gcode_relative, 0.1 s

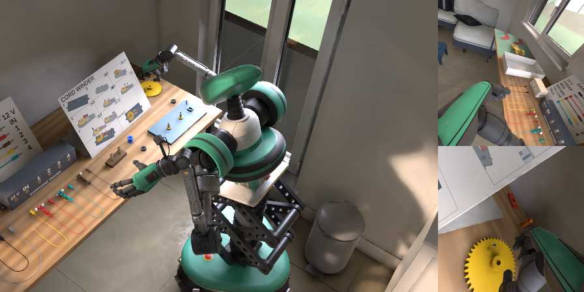R 737 -202 48, 7 -8 -99, 84 55 2, 24, tips 16 20 106, 16 75 107, 6 43 74, -10 40 66, -21 39 59. L 221 501 349, 85 -1 -53, 8 -99 15, 96, tips 15 12 123, 21 -106 124, 4 -106 125, -13 -107 122, -28 -104 102. Base. Camera -571 1242 1613, 36 -60 -72, -81 -58 8

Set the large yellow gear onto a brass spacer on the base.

T1 G91 G1 X-0.1 Y0.3 Z-0.6 A0.0 B0.0 C0.0 S24.9
